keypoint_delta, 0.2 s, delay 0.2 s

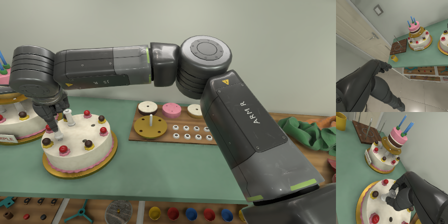R -299 332 354, 0 100 0, -59 0 80, 5, tips 16 33 124, 16 60 126, 7 45 64, -10 42 58, -22 42 52. L -530 119 24, 0 100 0, 57 0 -82, 96, tips 15 12 123, 21 -106 124, 4 -106 125, -13 -107 122, -28 -104 102. Base. Head -35 30. Camera 475, 5 59 80, 100 -8 0

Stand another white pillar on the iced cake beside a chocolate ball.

R501511500497500503503500495t501508498i501491497m500500500r500500500l500500500 L500500500500500500500500500 B500500500
